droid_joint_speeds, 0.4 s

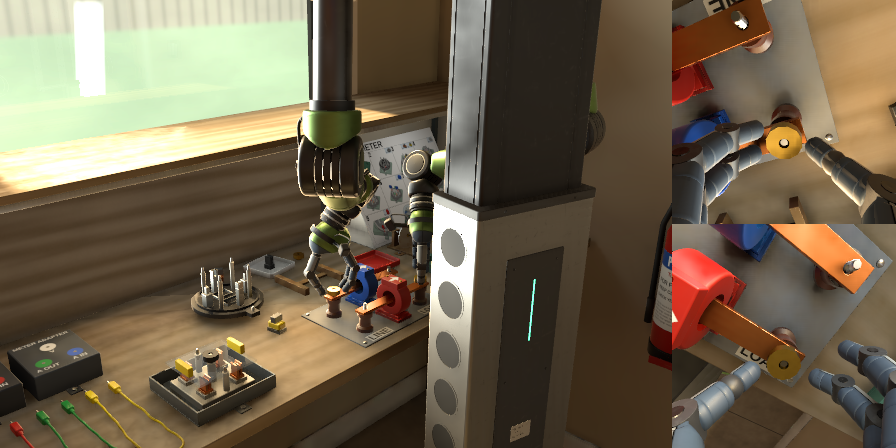R joints -26 -19 95 32 -95 58, 246 -83 80, 4 -3 -100, 82 -57 5, 52, tips 0 -29 145, 12 53 148, -12 28 146. L joints -38 -16 91 -32 -94 -58, 293 120 73, -1 -5 -100, 16 99 -5, 35, tips 0 26 145, 12 -25 146, -12 -26 147. Torso joints 834. Base. Camera -911 766 702, 83 -45 -33, -48 -88 -1

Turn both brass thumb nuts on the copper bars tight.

[0.01, -0.01, 0.01, 0.00, -0.01, 0.00, 0.68, 0.000, 0.000, 0.000, 0.000, -0.018, -0.004, 0.000, 0.000, 0.000, 0.00, 0.01, -0.01, 0.00, 0.00, 0.00, 0.72, 0.000, 0.000, 0.000, 0.000, 0.000, 0.000, 0.000, 0.000, 0.000, 0.001, 0.000, 0.000, 0.000]
